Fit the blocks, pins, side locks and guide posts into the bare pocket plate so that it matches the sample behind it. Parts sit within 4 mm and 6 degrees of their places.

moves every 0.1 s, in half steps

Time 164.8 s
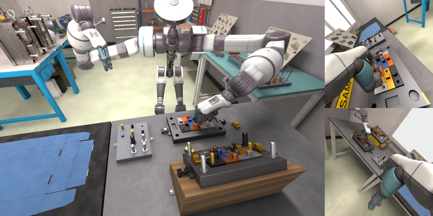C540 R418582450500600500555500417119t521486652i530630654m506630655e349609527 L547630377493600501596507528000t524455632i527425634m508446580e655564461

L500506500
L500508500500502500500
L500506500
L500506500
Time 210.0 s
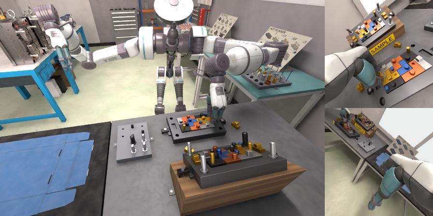C540 R368582450500600500543500410119t521486652i530630654m506630655e349615541 L559625381499600501488499599010t521464653i523420655m508447590e659576462

L489478499
L478474499500498500500m500499502e485480486
L463474498
L442480498499496498500
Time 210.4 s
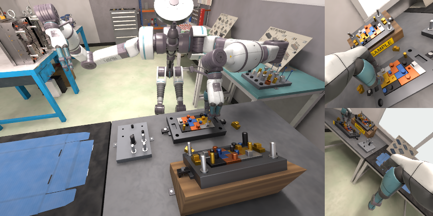C540 R368582451500600500543500410119t521486652i530630654m506630655e349615541 L553619381499600501487499599010t521464653i523421655m509446593e656573459

L423488496497496499500
L408492495498496501500e428482442
L399496494500496500500e418480439
L393498496500494500500e409484437
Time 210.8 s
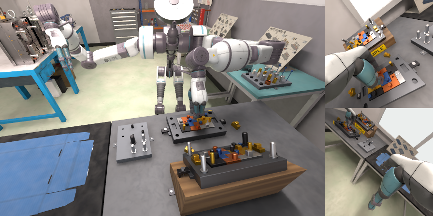C540 R368582450500600500543500410119t521486652i530630654m506630655e349614541 L533617380499600500483500599010t521464653i523421655m509446593e641569447

L391502496497494499500e406496439
L391500494497496499500e399492443
L391500494498496501500e399492450
R500498500500500500500 L389496495498494501500e396492455
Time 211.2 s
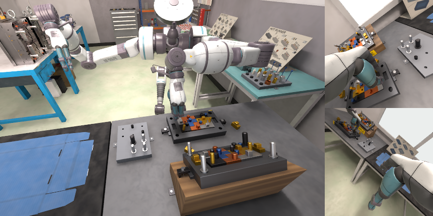C540 R368582450500600500543500410119t521486652i530630654m506630655e349615541 L510617379500600499479501598010t521464653i523421655m509446593e620568435

L391500496498494501500e394494460
L391500496498496501500e394492466
L391502496497496499500e393498470
L391504496497494499500e391498475
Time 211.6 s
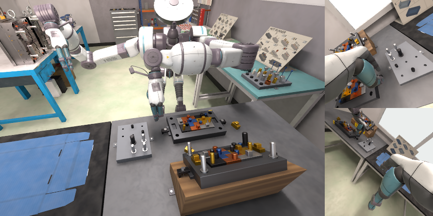C540 R368582450500600500543500410119t521486652i530630654m506630655e349614541 L487617378500600498476502597010t521464653i523421655m509446593e598567428

L393510496498494501500e392502481
L401514495498496501500e401506487
L412522496498496501500e411508492
L429528496
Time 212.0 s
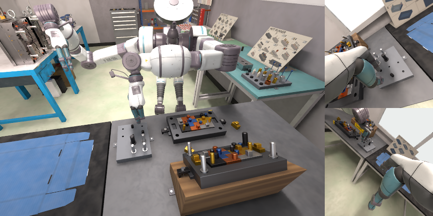C540 R368582450500600500543500410119t521486652i530630654m506630655e349614541 L467621377501600498472502596010t521464653i523421655m509446593e576568425

L448524496498498501500
L468518498
L483512499
L492506501
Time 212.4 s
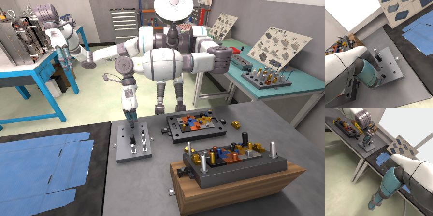C540 R368582450500600500543500410119t521486652i530630654m506630655e349614541 L461625377501600497472503596010t521464653i523421655m509446593e567570424

hold
L500500500
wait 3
L500512500500498500500
L499524498
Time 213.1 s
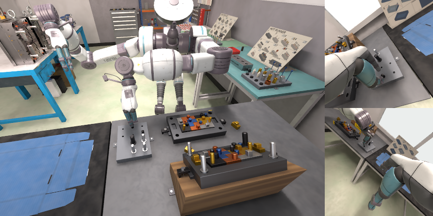C540 R368582450500600500543500410119t521486652i530630654m506630655e349614541 L461625377500600497471503596010t521464653i523421655m509446593e567571424

L499528498
L499522498
L500516500
L501510502
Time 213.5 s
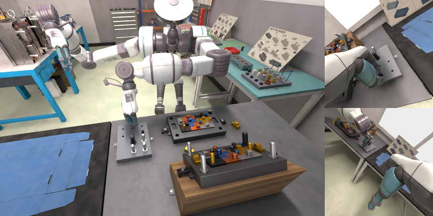C540 R368582450500600500543500410119t521486652i530630654m506630655e349614541 L460630376500600497471503596010t521464653i523421655m509446593e567574424

hold
L502502499
hold
L500502500
